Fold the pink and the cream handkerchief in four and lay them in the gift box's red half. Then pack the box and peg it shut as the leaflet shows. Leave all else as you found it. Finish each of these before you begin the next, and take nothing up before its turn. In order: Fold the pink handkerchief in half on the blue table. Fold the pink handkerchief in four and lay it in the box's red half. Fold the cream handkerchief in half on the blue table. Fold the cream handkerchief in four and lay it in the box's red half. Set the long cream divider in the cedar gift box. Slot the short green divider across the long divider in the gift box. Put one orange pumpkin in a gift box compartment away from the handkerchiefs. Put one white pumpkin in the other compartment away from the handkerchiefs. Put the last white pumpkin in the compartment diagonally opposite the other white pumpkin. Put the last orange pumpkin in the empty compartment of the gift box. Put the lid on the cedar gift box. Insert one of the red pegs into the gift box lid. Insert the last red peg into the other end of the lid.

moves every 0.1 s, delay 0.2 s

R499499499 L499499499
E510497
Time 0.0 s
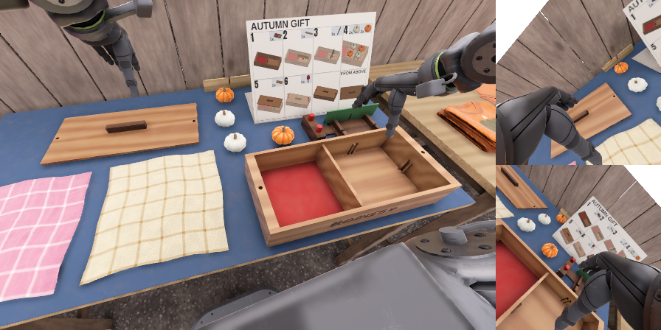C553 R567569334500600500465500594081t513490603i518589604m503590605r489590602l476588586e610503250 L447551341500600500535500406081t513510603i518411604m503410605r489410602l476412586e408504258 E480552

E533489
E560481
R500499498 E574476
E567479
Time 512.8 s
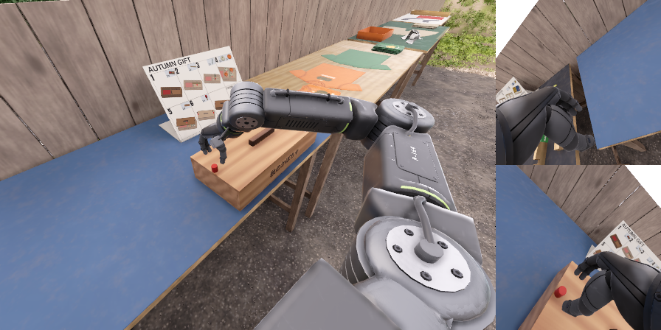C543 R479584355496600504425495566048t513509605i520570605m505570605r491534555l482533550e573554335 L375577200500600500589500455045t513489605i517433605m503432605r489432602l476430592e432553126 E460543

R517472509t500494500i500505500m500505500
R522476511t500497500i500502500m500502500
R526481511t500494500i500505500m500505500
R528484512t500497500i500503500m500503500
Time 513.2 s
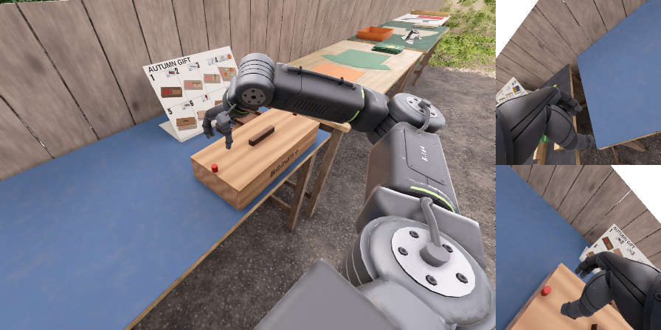C543 R484574358496600504425495566057t513504605i520574605m505574605r491534555l482533550e576551333 L375577200500600500589500455045t513489605i517433605m503432605r489432602l476430592e432553126 E460543

R529486513t500495500i500505500m500506500
R530488513m500503500
R530489513t500495500i500505500m500505500
R531490513
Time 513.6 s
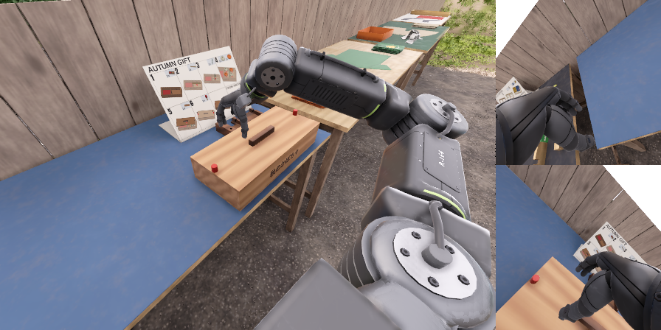C543 R494569362496600504425495566067t512499605i520579605m505579605r491534555l482533550e582551329 L375577200500600500589500455045t513489605i517433605m503432605r489432602l476430592e432553126 E460543

R530492512t500495500i500505500m500505500
R528492511
R525494510t500496499i500504500m500505500
R521495509
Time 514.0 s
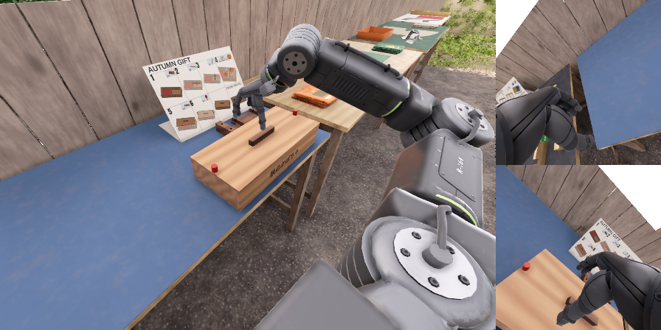C543 R504566367496600504425494566078t512494605i520585605m505584605r491534555l482533550e588550324 L375577200500600500589500455045t513489605i517433605m503432605r489432602l476430592e432553126 E460543

R516496506t500496499i500503499m500504500
R510497504
hold
hold
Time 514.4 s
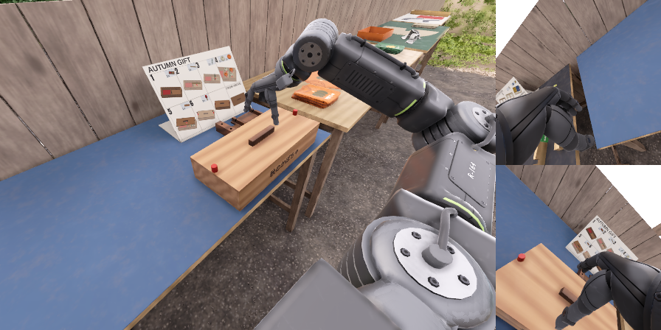C543 R510565370496600504425495566081t512490603i520587605m505589606r491534555l482533550e591550321 L375577200500600500589500455045t513489605i517433605m503432605r489432602l476430592e432553126 E460543

hold
R501500499
hold
hold
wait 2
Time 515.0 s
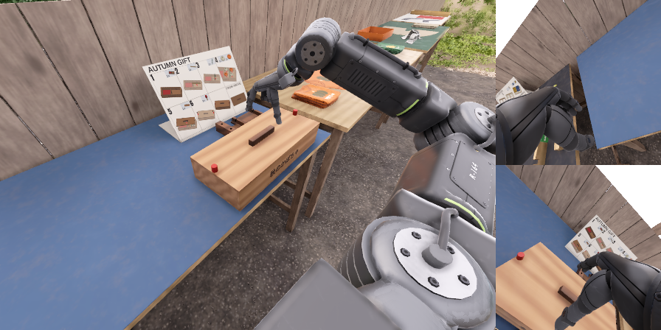C543 R511565370496600504425495566081t512489603i520587605m505589605r491534555l482533550e591550321 L375577200500600500589500455045t513489605i517433605m503432605r489432602l476430592e432553126 E460543

hold
hold
hold
hold
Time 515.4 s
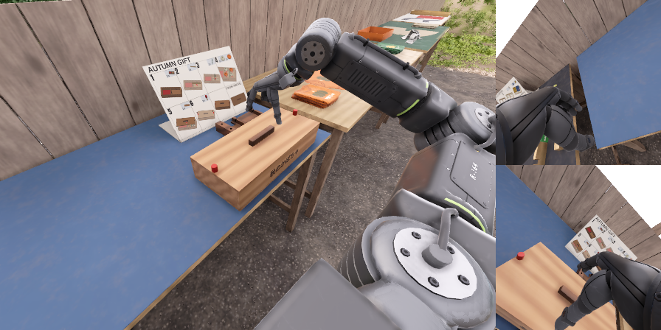C543 R511565370496600504425495566081t512489603i520587605m505589605r491534555l482533550e591550321 L375577200500600500589500455045t513489605i517433605m503432605r489432602l476430592e432553126 E460543

hold
hold
hold
